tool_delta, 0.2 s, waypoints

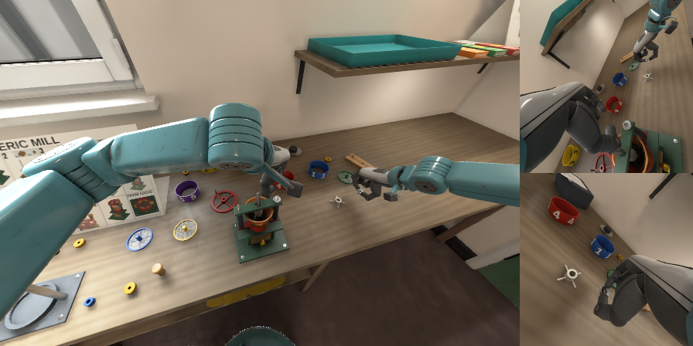R 348 476 381, -1 100 4, -29 -4 95, 6, tips 18 31 107, 18 60 108, 7 45 63. L 35 315 275, 2 100 3, -46 4 -89, 17, tips 17 -24 106, 17 -69 107, 6 -44 74. Base. Head 0 45. Camera 522, 0 71 71, 100 0 0

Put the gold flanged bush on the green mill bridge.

R536498464500500495494t501509495i502490495m500500500 L468500484499500490499t500500500i500499500m500500500
